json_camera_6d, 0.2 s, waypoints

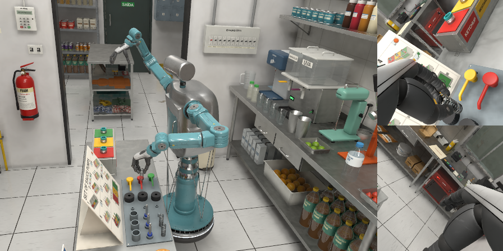R -471 -433 2148, -7 90 42, -94 8 -34, 96, tips 15 -12 123, 21 106 124, 4 106 125. L -240 230 1576, -8 90 42, 97 16 -16, 12, tips 15 -32 124, 24 -59 125, 6 -58 125. Base. Camera 1039, 8 -90 -42
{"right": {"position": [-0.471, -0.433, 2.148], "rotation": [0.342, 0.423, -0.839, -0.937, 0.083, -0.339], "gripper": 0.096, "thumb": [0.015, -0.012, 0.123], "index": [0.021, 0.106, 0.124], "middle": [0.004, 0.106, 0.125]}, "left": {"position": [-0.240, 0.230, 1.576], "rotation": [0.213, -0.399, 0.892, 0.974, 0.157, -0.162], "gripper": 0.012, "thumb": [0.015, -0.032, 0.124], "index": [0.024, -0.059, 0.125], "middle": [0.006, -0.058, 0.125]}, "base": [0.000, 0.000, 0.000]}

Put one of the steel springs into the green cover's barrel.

{"right": {"position": [-0.471, -0.433, 2.148], "rotation": [0.342, 0.423, -0.839, -0.937, 0.083, -0.340], "gripper": 0.096, "thumb": [0.015, -0.012, 0.123], "index": [0.021, 0.106, 0.124], "middle": [0.004, 0.106, 0.125]}, "left": {"position": [-0.270, 0.201, 1.612], "rotation": [0.153, -0.408, 0.900, 0.985, 0.132, -0.108], "gripper": 0.000, "thumb": [0.017, -0.045, 0.120], "index": [0.022, -0.051, 0.123], "middle": [0.006, -0.053, 0.122]}, "base": [0.000, 0.000, 0.000]}
